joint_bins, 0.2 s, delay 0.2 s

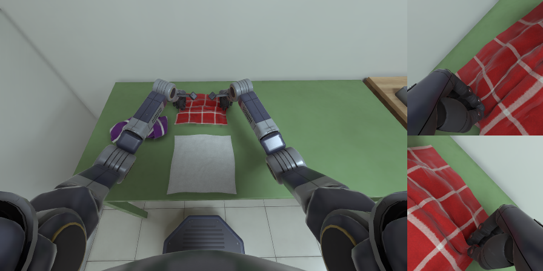R joints 7 48 -32 55 18 -60 9, 676 -100 818, 0 0 -100, 98 20 0, 0, tips 12 41 124, 21 50 126, 1 50 126, -13 47 121, -28 49 110. L joints 11 50 -40 55 22 -60 13, 675 109 816, 0 0 -100, -98 18 0, 0, tips 15 -43 124, 21 -50 125, 3 -49 126, -13 -47 122, -27 -49 110. Torso joints 562. Base. Head 0 56. Camera 105 0 1411, 56 0 -83, 0 -100 0

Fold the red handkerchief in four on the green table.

130 129 130 139 128 122 128 0 128 128 128 128 128 128 128 128 128 128 128 128 128 128 128 131 131 127 138 129 122 130 0 128 128 128 128 128 128 128 128 128 128 128 128 128 128 128 128 128 128 128 128 128
